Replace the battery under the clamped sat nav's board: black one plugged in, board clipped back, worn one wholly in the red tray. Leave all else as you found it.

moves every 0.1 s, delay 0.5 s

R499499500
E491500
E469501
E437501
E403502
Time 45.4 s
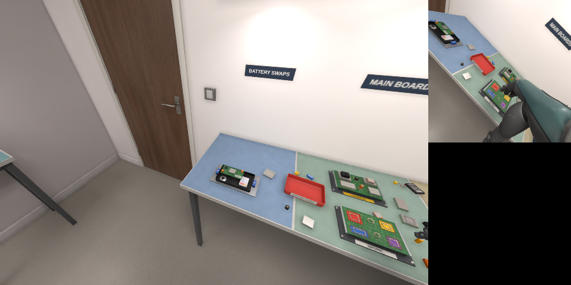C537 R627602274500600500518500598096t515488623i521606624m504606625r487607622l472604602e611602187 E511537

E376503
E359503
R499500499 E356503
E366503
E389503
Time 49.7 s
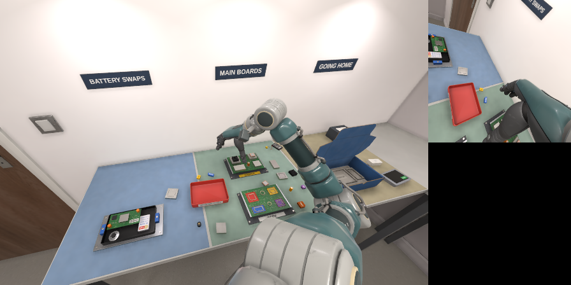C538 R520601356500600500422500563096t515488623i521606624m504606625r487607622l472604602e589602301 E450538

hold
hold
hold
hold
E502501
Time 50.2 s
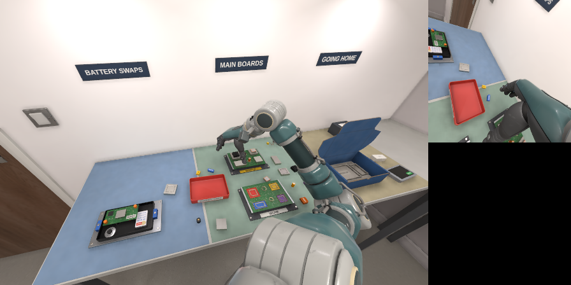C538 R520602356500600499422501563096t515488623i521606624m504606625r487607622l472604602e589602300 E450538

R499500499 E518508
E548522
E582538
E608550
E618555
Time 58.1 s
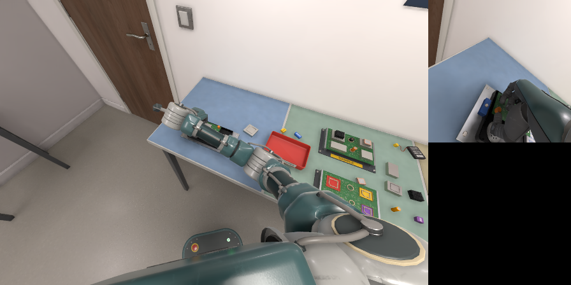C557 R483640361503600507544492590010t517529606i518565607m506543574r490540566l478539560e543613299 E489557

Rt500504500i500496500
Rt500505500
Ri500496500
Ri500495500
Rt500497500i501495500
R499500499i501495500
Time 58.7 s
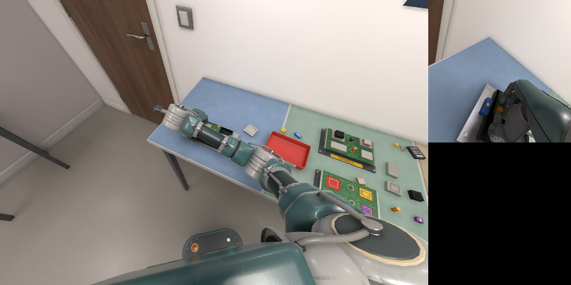C557 R483642361503600507544492590010t517529606i518565607m506543574r490540566l478539560e544613299 E489557

Ri501495500
R499501498i500495500
Rt500504498i500497498l501500499
Rt501511495i501492494m500500497r500500498l501500497
Rt502516492i503487490r500500497
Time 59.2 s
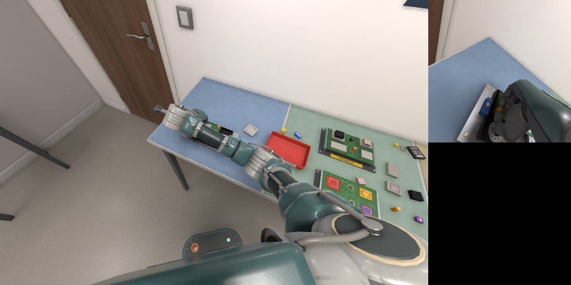C557 R483641361503600507544492590004t517532606i519558608m506543574r490540566l478539560e544613299 E489557

R499500498t502514493m500500497r500500497l501500497
Rt501508496i502490494m500500497r500500497l501500497
Rt500505497i501492495m500500497r500500497
Rt501506496i502491494m500500497r500500497l500500498
Rt501508495i503488492m500500497r500501497l500500498
Rt501510494i503487491m500500497l500500498
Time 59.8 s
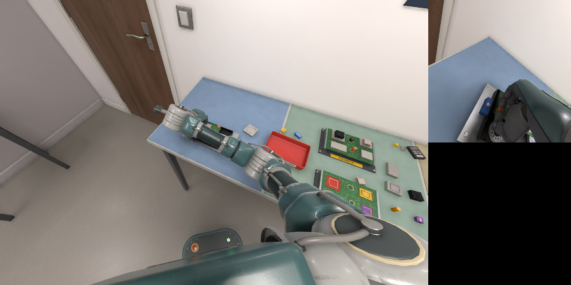C557 R483642361503600507544492590001t518534606i519556608m506543571r490540563l479539557e544613299 E489557

Rt501508496i503488493m500500497r500501498l500501498
Rt501510494i503487491m500500497r500501498
Rt501512493i503485490m500501498
Rt501514492i504484489r499501499l500501499
Ri504483488m500501499r499501499
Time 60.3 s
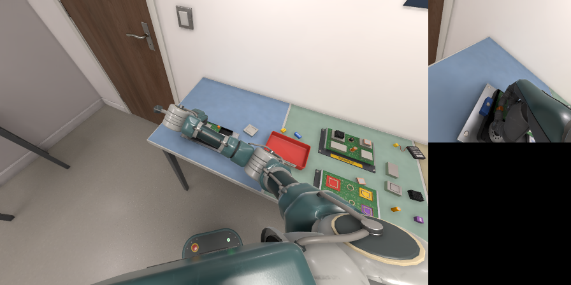C557 R483642361503600507544492590001t518534606i518557608m506543567r490541559l479539553e544613299 E489557

R499498499l500501499
R500497499r500501499
R499495499t501513492i503484489
R500494499t501508495i503488493m500501499r500501499
R499495499t500505497i501492495
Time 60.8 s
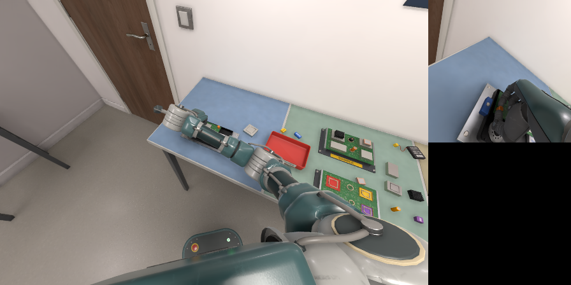C557 R483642361503600507544492590001t518534606i518557608m506544563r490542557l478541551e544613299 E489557

R500496499i502492495
R499496499
R499496499m500500501
R499496499
R499496499
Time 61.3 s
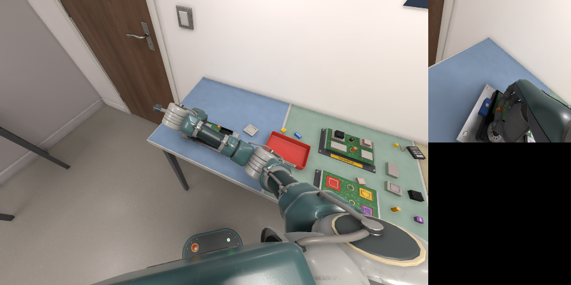C557 R483640361503600507544492590002t518534606i518556608m506545562r490543555l478542551e544613299 E489557

R500496499
R499496499
R499496499
R499496499
hold
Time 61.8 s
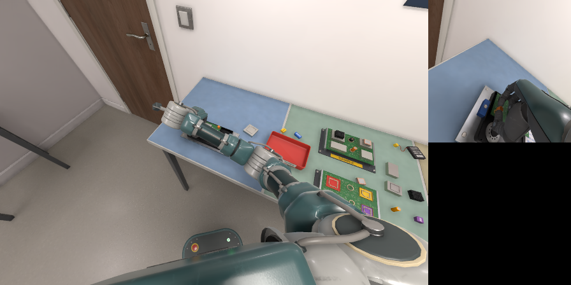C557 R483638361503600507544492590002t518534606i519557608m506546563r490543555l478542550e544612300 E489557

hold
hold
R496494500t500503498i500494496
R490489503t500502498i500495497
R474490510t500501498
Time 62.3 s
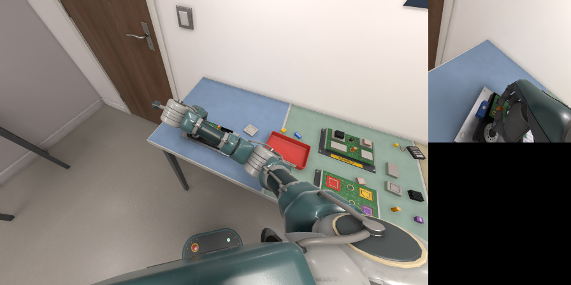C557 R483637361503600507544492590002t518534606i519557608m506546563r490543555l478542550e543611300 E489557

R461498516t500500499m500499500r500500501
R457513518i501496497m500499501l500500501
R463525515500500500500e467485504
R479529509t500502499i501496498e483488505
R493527504t500503498e497494504
R500521500i501495498m500500499e502498503
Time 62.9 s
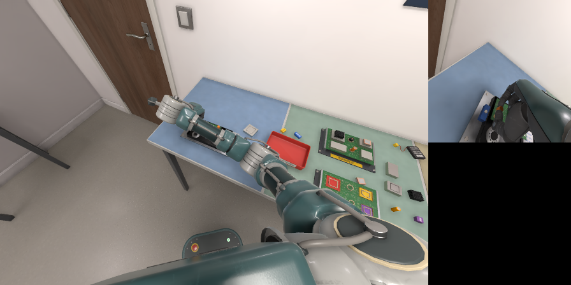C557 R478634363503600507544492589002t518534606i518557608m506546563r490543555l478542550e538609302 E489557

R501512499t500502499i501496498e502498502
R500505499t500501500i500498499m500501500e501498501
Rt500499500i500500499m500500501
Rt500498500i500501500
Rt500497501i500502500
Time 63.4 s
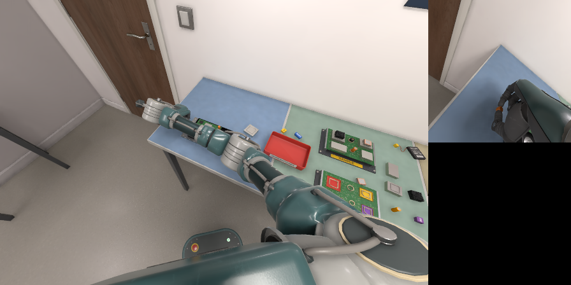C557 R464645370504600507544492590002t518534606i519556608m506545564r490543556l478542551e525603304 E489557

Rt500497501i499503500
Rt500495500i499507500m500500501r500499501l500499501
Rt500498499m500499505r500500503l500500503
Rm500500506r500498505l501498505
Rm500500506r500499503l501499503
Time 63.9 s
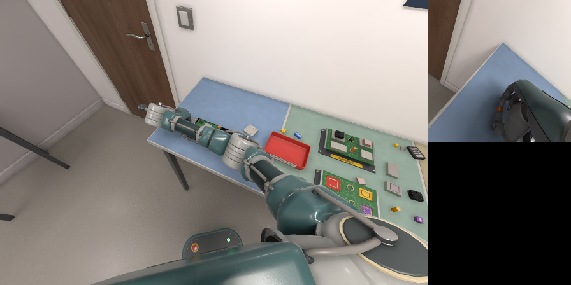C557 R464649370503600507544492590003t518533606i519557608m506545564r490543556l478542551e526603305 E489557

Rm500500505r500497504l501498503
Rm500499504r500498504l501499503
hold
Rr500500502
Rm500500501r500501501l500500501
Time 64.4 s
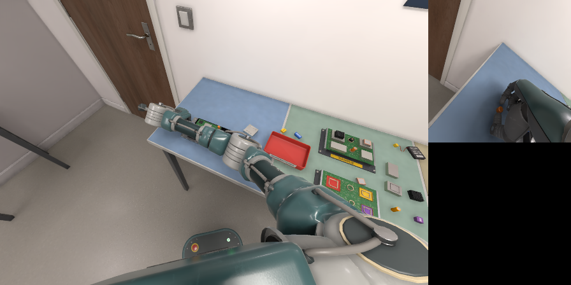C557 R464649370503600507544492590011t518528606i518564608m506544568r490542560l478541554e526603305 E489557

R499498499r500501501
R499493499
R500486499500497500500
R503478498500487500500
R508472497500477500500
R517475495500471500500
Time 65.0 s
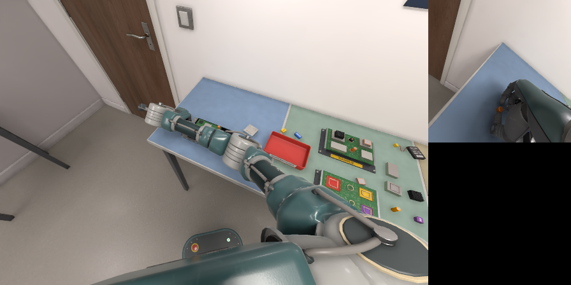C557 R464649370503600507544492590010t518529606i518565608m506543574r490540565l479539559e526603305 E489557

R525483493500468500500e560499505
R534492491500467500500e568497500
R539496490500467499500
R542499489500467500500
R542500488500466500500
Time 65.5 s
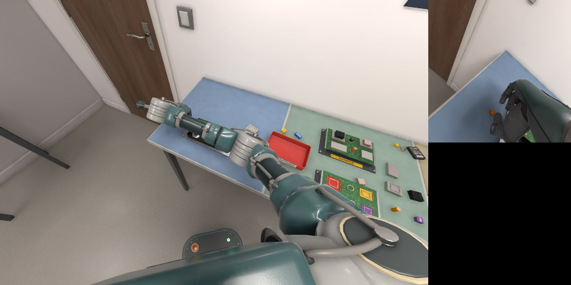C557 R465640369502600507528492596010t518529606i518565608m506543574r490540566l479539559e534602307 E489557

R542500488499466500500
R542500489499467500500
R541501490499467500500
R538501490499468500500
R527505494500474501500
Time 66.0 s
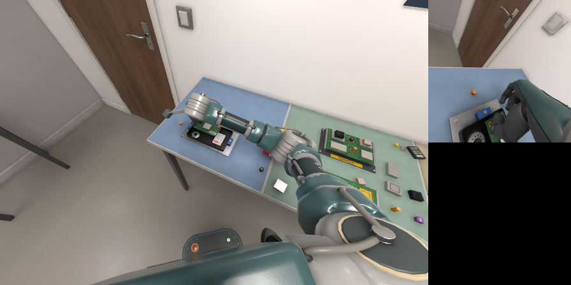C557 R483635365498600508469492595010t518529606i518565608m506543574r490540566l479539559e568600306 E489557

R515509497500481501500
R505508498499490500500e503496500
hold
hold
hold
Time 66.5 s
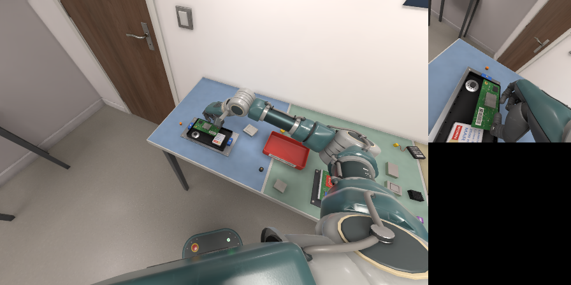C557 R504636360495600505420493560010t518529606i518565608m506543574r490540566l479539559e595588298 E489557

R500503499
R499507499
R499508499
R499507499
R499504499
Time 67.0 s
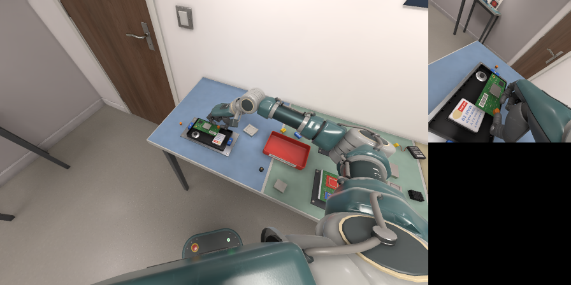C557 R508638359493600503411492545010t518529606i518565608m506543574r490540566l479539559e597586297 E489557

hold
hold
Rt500503500i500497500
R499499499t500505500i500495500
R499499499501499500500i500495500
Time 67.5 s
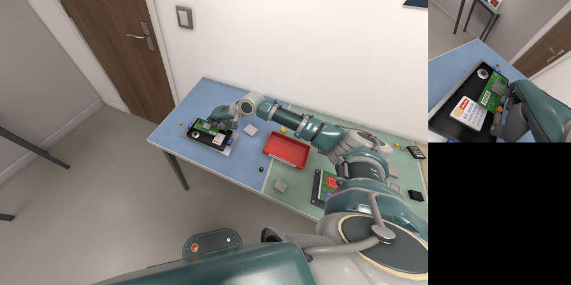C557 R508642359493600503411492546010t518529606i518565608m506543574r490540566l479539559e597587297 E489557

Ri501495500
Rt500497500i501495500
R499500499i501495500
Ri500495500
R499501499t500504499i500497498
Rt501511496i502492494m500500497r500500498l500501498
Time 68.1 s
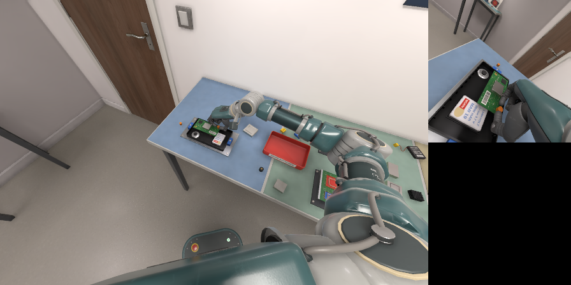C557 R508642359493600504411492545004t518532606i518560608m506543574r490540566l479539559e597587297 E489557

Rt502516493i503488491r500500497l501500497
Rt501512494i502489493m500500497r500500497l501501497
Rt500507496i500492495m500500497r500500497l501501497
Rt501507496i502491495m500500497r500500497
Rt501509494i503490493m500500497r500500497l500500498
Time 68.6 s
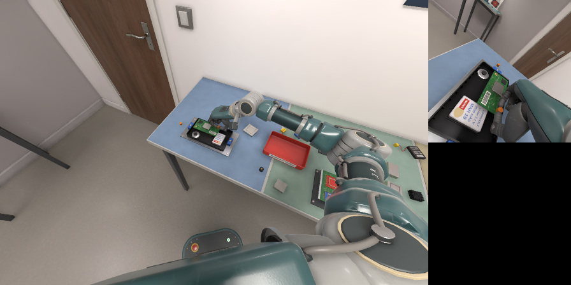C557 R508642359493600504411492545003t518531606i519555608m506543574r490540566l479539559e597587297 E489557

R499501499t501512493i503487491m500500497r500500497l500500498
Rt500514492i500486490m500500497l500500498
Rt501515491i497485490m500500497r500501498l500501498
Ri502484488m500500497
Rt504515490m500501498r500501498l500501499
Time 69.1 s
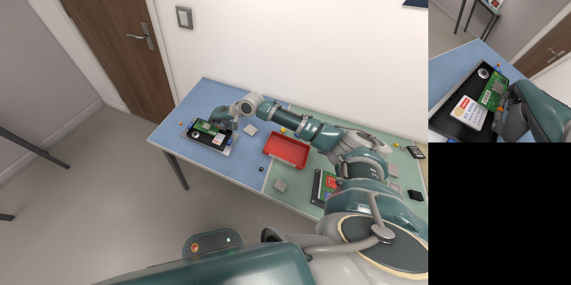C557 R508642359493600504411492545001t518533606i519556608m506543569r490540561l479540555e597587297 E489557

Rr499501499l500501499
hold
Rt501512493i503487491m500501499
R499499500500501500500t500504498i501495498m500500499r501500500
Rt499500500i500501500m500499500
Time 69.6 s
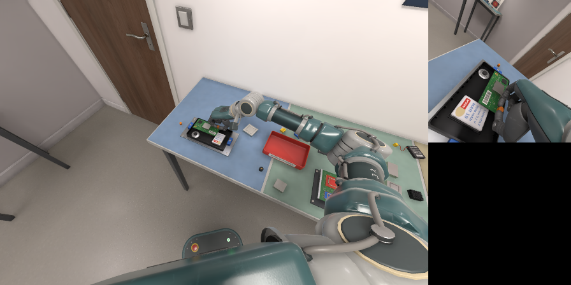C557 R508642359493600504411492545001t517534606i519556608m506544564r490541557l479541552e597588297 E489557

R499498500t499498500m500499501
Rt499498500i500502500
Rt499497500i500503500
Rt499496500i500504500
hold
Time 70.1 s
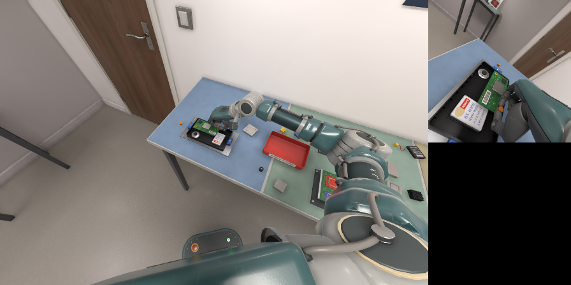C557 R508642359493600504411492545002t519534607i519556608m506545563r490542557l478542551e597588297 E489557

Rt499499500i499504500m500500504r499499502l500499501
Rt499504500i500496500m500500511r499499510l501497509
R499500499t499505500i500494500
R499500499500500499500t500505499i501494499r500500506
Ri501494499
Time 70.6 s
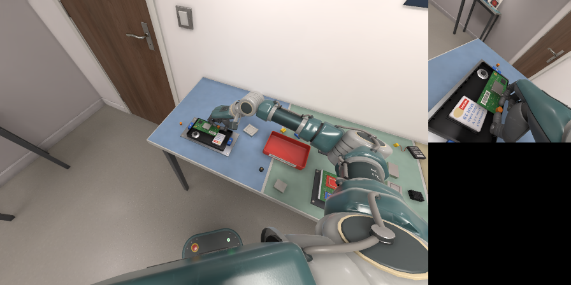C557 R508641359493600504411492545008t518529607i519560608m506544564r491542557l478542551e597587297 E489557

Rt500499499i500499499
R499500498t501505497i501493496m500500498r500500499l500500499
Rt502513494i503488492m500500497r500500497l500500497
R500501499t502517491i503485489m500500497
R499501499m500500497r500500497l501500497
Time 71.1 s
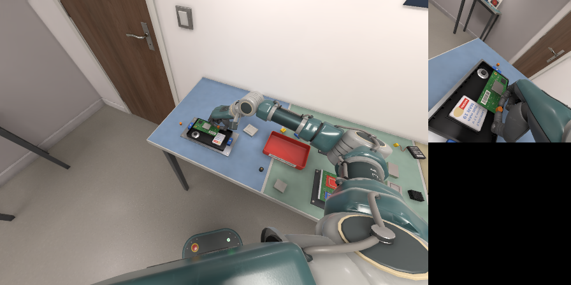C557 R508642359493600504411492545003t517532607i519556608m506544574r490540566l479539560e597587297 E489557

Rt502517490i504482488m500500497r500500497l501501497
R499502499m500500497r500500497
Rm500500497r500500497l500500498
Rm500500497r500500497l500500498
hold
Rm500500497r500501498l500501498
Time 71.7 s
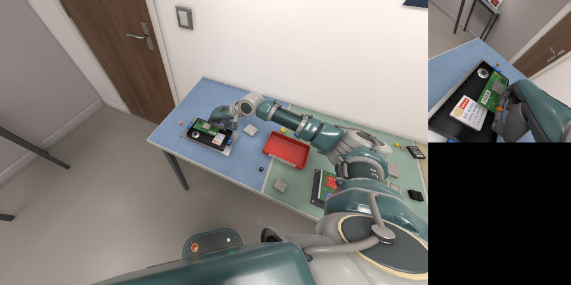C557 R508642359494600504411492545001t518534606i519556608m507544571r490540563l479539557e597587297 E489557

R499502499
R498500499
R498498499m500501498r499501499l500501499
R498496499
R498495499
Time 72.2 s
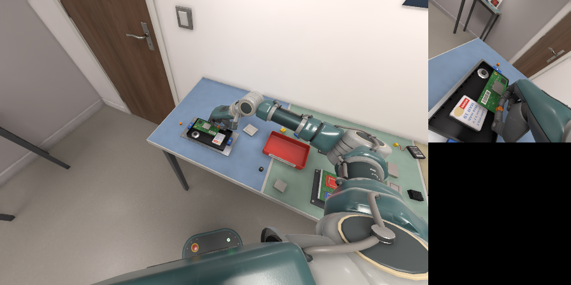C557 R508642360493600504411492545001t518534606i519556608m507544566r490540558l479540553e596587297 E489557

R499494499r500501499
R499495499
R499496499
R499496498
R499496498
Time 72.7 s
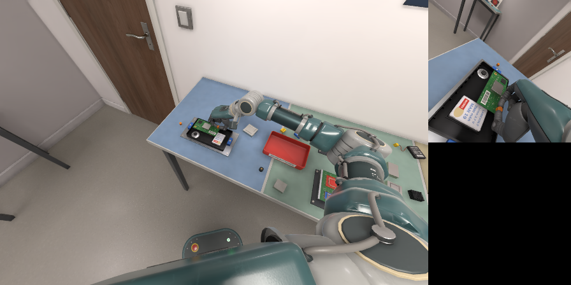C557 R508641359494600504411493545002t518534607i519555609m507545562r490542557l478541551e596587297 E489557

R499496499
R499496499
R499495499
R500495499
R500496499
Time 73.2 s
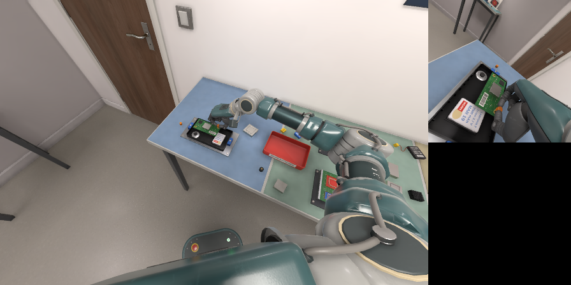C557 R508639359493600504411492545002t518534607i519555609m507545562r490542556l478541551e597587297 E489557

hold
hold
hold
R502494500t501514492i503485490r500501500
R507489504t501512493i503487491
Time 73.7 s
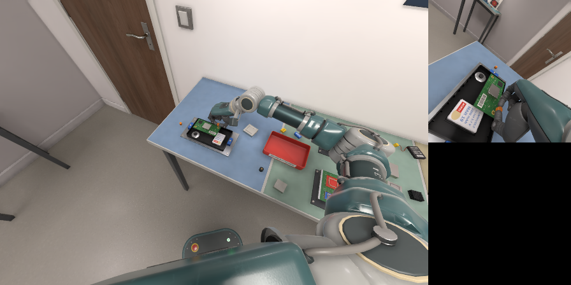C557 R508637359494600504411493545002t518534607i519555609m507545562r490542556l478541551e597586297 E489557

R520490512t500510494i502488492
R533496520499500500500t500509495i502489493
R541499526t501508496i502490494
R544499529t501507496i498491494
R545499529i496492495
R544502528t502506497i499492495
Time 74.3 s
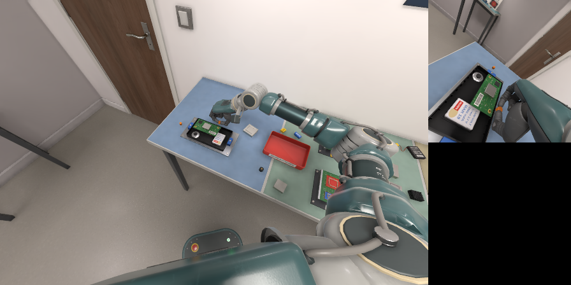C557 R511634361493600504411492545002t518534607i519555609m507545562r490543556l478541551e598585297 E489557

R537515523
R528527517e491507505
R515530509
R504525503501500500500i500492495
R499518499t501505497
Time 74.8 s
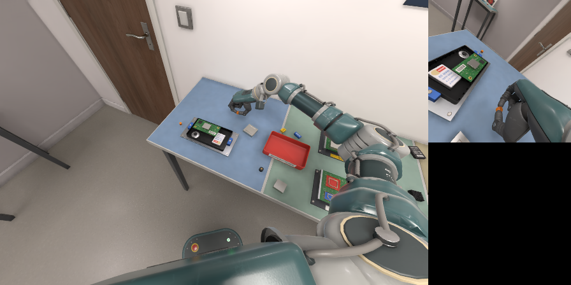C557 R533634376493600503411493546002t517534607i518555609m507545562r490543556l478541551e600582296 E489557

R499510499t501504498i501494497
R499504499t500502499i501498499
Rt499500500i501500500
R500500498t499498500i500501500
Rt500497500i501502500
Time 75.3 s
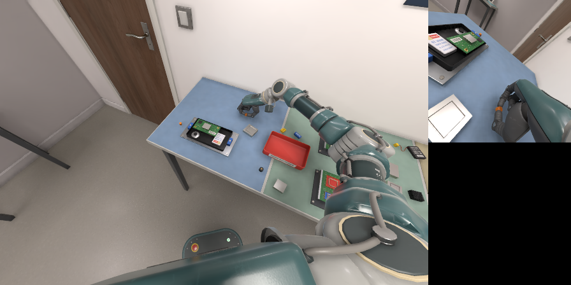C557 R543647383493600503411493545002t518534607i519555609m507545562r490543556l478541551e597586297 E489557

Rt500497500i500502500
R499499499t500495500i500507499m500499502r500499501l500499501
Ri499508499m500499506r500500503l501498503
Rt500499499i498506499m500499508r500499504l500498505
Ri498502500m500499507r500499503
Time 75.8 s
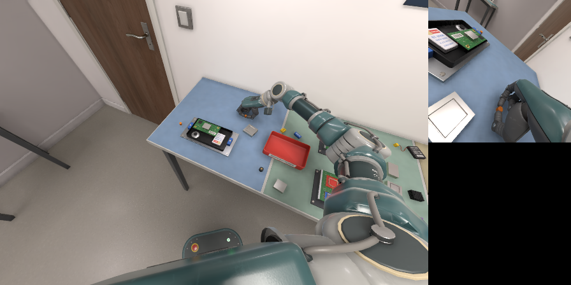C557 R544649383493600504411493546004t517532607i519557609m507545562r490543556l478541551e596587297 E489557

Rt500502500i499500500m500500505r500497504l500500502
Rt500501500m500500503r500498504l501500502
Rm500500502
Rr500500502l500500502
Rr500500502l500500502
